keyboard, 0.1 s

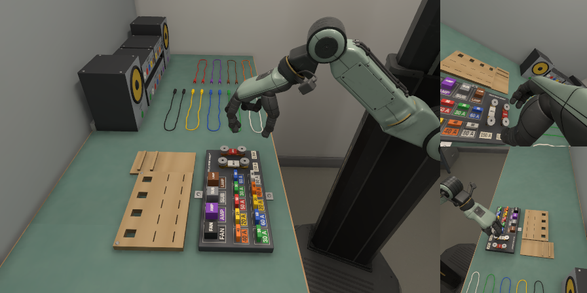R 87 383 544, 0 100 0, -93 0 36, 58, tips 19 18 149, 31 95 150, 8 95 150, -13 48 80. Base. Camera 525, 1 63 77, 100 -2 0

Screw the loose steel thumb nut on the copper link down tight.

> d4 r10 s10 q5 z11
